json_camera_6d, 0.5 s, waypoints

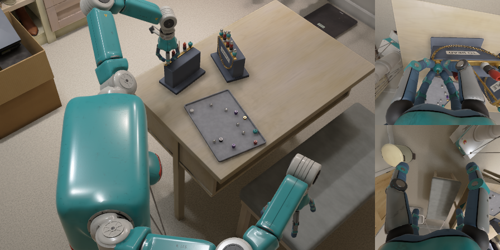R 292 247 1351, -1 62 79, -8 -78 61, 126, tips 0 -73 123, 72 0 123, 0 72 123, -72 0 123. L -81 -275 1948, -1 62 78, -4 -78 62, 19, tips 0 18 123, 16 0 123, 0 -15 123, -16 0 123. Base. Camera 1514, 1 -62 -79
{"right": {"position": [0.292, 0.247, 1.351], "rotation": [-0.997, 0.058, -0.059, -0.082, -0.784, 0.615], "gripper": 0.126, "thumb": [0.000, -0.073, 0.123], "index": [0.072, 0.000, 0.123], "middle": [0.000, 0.072, 0.123], "ring": [-0.072, 0.000, 0.123]}, "left": {"position": [-0.081, -0.275, 1.948], "rotation": [-0.999, 0.027, -0.032, -0.041, -0.782, 0.622], "gripper": 0.019, "thumb": [0.000, 0.018, 0.123], "index": [0.016, 0.000, 0.123], "middle": [0.000, -0.015, 0.123], "ring": [-0.016, 0.000, 0.123]}, "base": [0.000, 0.000, 0.000]}

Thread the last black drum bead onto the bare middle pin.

{"right": {"position": [0.292, 0.247, 1.351], "rotation": [-0.997, 0.058, -0.059, -0.082, -0.784, 0.615], "gripper": 0.126, "thumb": [0.000, -0.073, 0.123], "index": [0.072, 0.000, 0.123], "middle": [0.000, 0.072, 0.123], "ring": [-0.072, 0.000, 0.123]}, "left": {"position": [-0.062, -0.279, 1.896], "rotation": [-1.000, -0.015, 0.002, 0.013, -0.782, 0.623], "gripper": 0.033, "thumb": [0.000, 0.024, 0.123], "index": [0.023, 0.000, 0.123], "middle": [0.000, -0.023, 0.123], "ring": [-0.023, 0.000, 0.123]}, "base": [0.000, 0.000, 0.000]}
